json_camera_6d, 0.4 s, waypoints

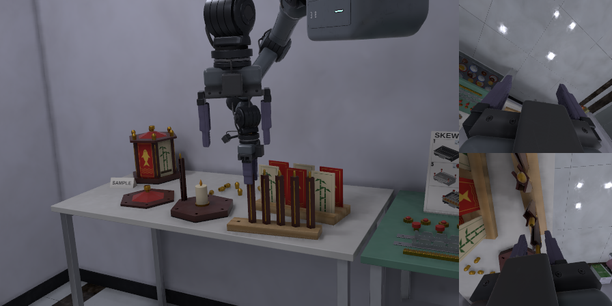R 71 85 1609, 5 97 22, -37 23 -90, 38. L 12 -27 846, 5 97 22, -100 4 7, 94. Base. Camera 628, -5 -97 -23
{"right": {"position": [0.071, 0.085, 1.609], "rotation": [0.928, 0.032, -0.370, -0.367, 0.225, -0.902], "gripper": 0.038}, "left": {"position": [0.012, -0.027, 0.846], "rotation": [-0.060, 0.228, -0.972, -0.997, 0.040, 0.071], "gripper": 0.094}, "base": [0.000, 0.000, 0.000]}

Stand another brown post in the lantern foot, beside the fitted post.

{"right": {"position": [0.071, 0.086, 1.609], "rotation": [0.928, 0.034, -0.370, -0.368, 0.224, -0.903], "gripper": 0.000}, "left": {"position": [0.012, -0.026, 0.847], "rotation": [-0.060, 0.229, -0.972, -0.997, 0.040, 0.071], "gripper": 0.094}, "base": [0.000, 0.000, 0.000]}
